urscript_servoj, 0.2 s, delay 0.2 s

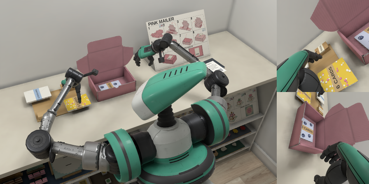R joints 102 47 -53 95 80 -80 -23, 645 -172 942, 30 -17 -94, 50 87 0, 44, tips 15 17 124, 21 76 125, 4 76 125, -13 77 121, -27 79 109. L joints 113 61 -74 108 70 -82 46, 611 235 903, 0 0 -100, -100 0 0, 96, tips 15 17 120, 21 -109 123, 3 -111 122, -13 -112 119, -28 -109 99. Torso joints 89. Base. Camera -506 453 1890, 67 -34 -66, -44 -90 2
servoj([1.7762, 0.8175, -0.9277, 1.6646, 1.3891, -1.3898, -0.3937]) # right
rq_move(138) # right
set_thumb([0.015, 0.017, 0.124]) # right
set_index([0.021, 0.076, 0.125]) # right
set_middle([0.004, 0.076, 0.125]) # right
set_ring([-0.013, 0.077, 0.121]) # right
set_little([-0.027, 0.079, 0.109]) # right
servoj([1.9792, 1.0599, -1.2887, 1.8797, 1.2209, -1.4266, 0.8068]) # left
rq_move(0) # left
set_thumb([0.015, 0.017, 0.120]) # left
set_index([0.021, -0.109, 0.123]) # left
set_middle([0.003, -0.111, 0.122]) # left
set_ring([-0.013, -0.112, 0.119]) # left
set_little([-0.028, -0.109, 0.099]) # left
set_torso([0.089])
set_base([0.000, 0.000, 0.0000])

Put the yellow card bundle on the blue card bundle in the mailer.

servoj([1.7762, 0.8180, -0.9274, 1.6655, 1.3893, -1.3897, -0.3934]) # right
set_thumb([0.014, 0.017, 0.124]) # right
servoj([1.9070, 1.0796, -1.3124, 1.9024, 1.1624, -1.3570, 0.8296]) # left
set_thumb([0.015, 0.015, 0.121]) # left
set_index([0.021, -0.107, 0.124]) # left
set_middle([0.004, -0.111, 0.122]) # left
set_ring([-0.013, -0.109, 0.120]) # left
set_little([-0.028, -0.106, 0.101]) # left
